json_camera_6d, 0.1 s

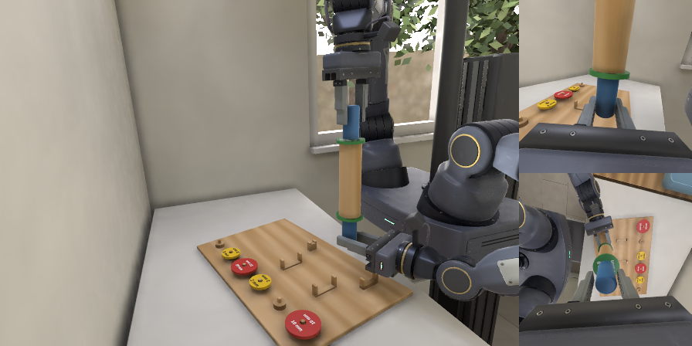R 183 -112 615, 6 96 27, -85 19 -49, 41. L 198 146 690, -68 -15 72, 73 -23 64, 31. Base. Camera 438, -7 -96 -27
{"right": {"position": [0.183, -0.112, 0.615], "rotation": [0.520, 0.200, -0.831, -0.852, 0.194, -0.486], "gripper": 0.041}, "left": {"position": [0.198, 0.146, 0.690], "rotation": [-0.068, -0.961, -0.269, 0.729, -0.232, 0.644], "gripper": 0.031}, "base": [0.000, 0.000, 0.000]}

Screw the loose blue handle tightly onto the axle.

{"right": {"position": [0.183, -0.112, 0.615], "rotation": [0.888, 0.070, -0.454, -0.455, 0.269, -0.849], "gripper": 0.041}, "left": {"position": [0.198, 0.145, 0.690], "rotation": [-0.067, -0.960, -0.270, 0.729, -0.232, 0.644], "gripper": 0.000}, "base": [0.000, 0.000, 0.000]}
